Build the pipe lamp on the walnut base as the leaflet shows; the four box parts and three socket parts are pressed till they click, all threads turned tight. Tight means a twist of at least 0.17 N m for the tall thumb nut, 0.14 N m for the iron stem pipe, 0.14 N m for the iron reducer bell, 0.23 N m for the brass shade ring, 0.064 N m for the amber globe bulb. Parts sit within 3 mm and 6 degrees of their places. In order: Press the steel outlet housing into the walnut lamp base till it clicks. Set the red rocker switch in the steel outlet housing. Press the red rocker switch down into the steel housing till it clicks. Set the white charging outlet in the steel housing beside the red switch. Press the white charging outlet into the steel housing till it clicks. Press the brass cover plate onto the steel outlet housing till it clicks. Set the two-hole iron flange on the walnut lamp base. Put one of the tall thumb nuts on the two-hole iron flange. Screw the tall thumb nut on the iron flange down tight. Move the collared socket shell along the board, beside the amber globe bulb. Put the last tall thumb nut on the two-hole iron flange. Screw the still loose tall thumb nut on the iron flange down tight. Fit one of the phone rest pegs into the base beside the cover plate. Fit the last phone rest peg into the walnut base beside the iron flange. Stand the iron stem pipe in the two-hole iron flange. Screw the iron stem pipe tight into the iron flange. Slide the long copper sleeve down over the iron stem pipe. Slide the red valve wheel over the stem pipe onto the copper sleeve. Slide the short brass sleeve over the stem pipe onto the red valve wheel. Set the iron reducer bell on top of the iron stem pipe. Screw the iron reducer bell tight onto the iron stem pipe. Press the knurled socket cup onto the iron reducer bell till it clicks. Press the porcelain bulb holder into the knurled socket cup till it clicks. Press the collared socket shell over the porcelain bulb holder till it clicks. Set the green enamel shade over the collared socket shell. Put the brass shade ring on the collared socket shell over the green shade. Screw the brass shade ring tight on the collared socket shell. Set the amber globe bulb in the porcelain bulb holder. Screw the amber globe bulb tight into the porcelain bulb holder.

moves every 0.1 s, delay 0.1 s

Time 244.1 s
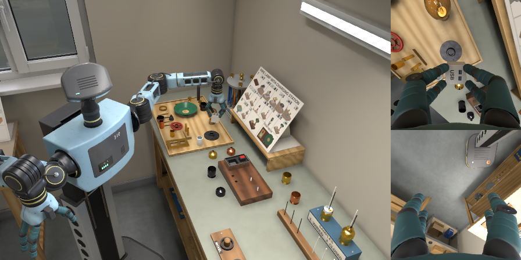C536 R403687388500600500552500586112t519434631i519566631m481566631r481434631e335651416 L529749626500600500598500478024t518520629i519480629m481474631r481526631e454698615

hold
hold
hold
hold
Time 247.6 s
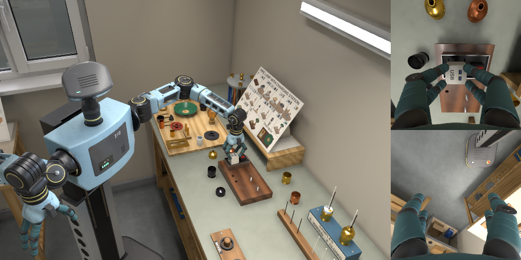C536 R404687388500600500552500586112t519434631i519566631m481566631r481434631e335651416 L549764559500600500594500534024t518520629i519480629m481474631r481526631e486694600

hold
hold
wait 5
L498500499503500495500
L498501499505500491500
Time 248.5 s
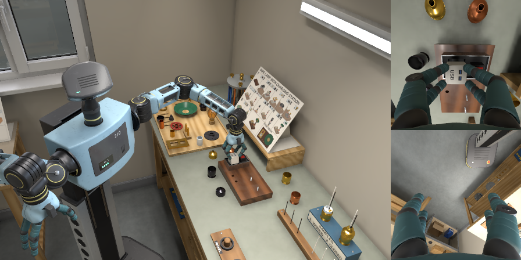C536 R404687388500600500552500586112t519434631i519566631m481566631r481434631e335651416 L549764559500600500594500534024t518520629i519480629m481474631r481526631e486694600

L498501499505500491500
L498501499
hold
hold
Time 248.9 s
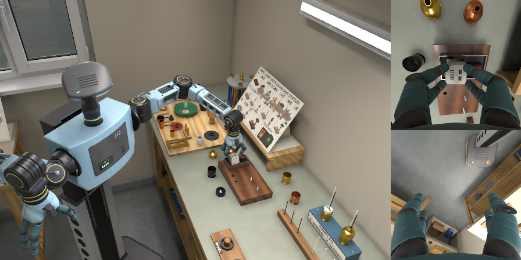C536 R404687388500600500552500586112t519434631i519566631m481566631r481434631e335651416 L549764559508600505594491533024t518520629i519480629m481474631r481526631e485694601

hold
hold
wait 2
L499501500
L499502500
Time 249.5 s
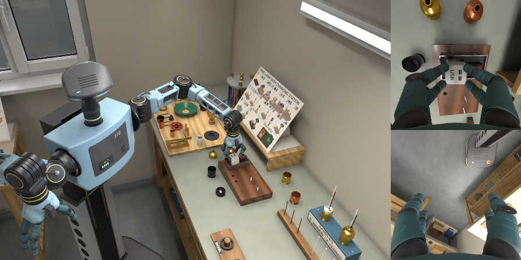C536 R404687388500600500552500586112t519434631i519566631m481566631r481434631e335651416 L549765558508599506594490533024t518520629i519480629m481474631r481526631e485694601

L499503500
L499503501
L498503501
L497503502
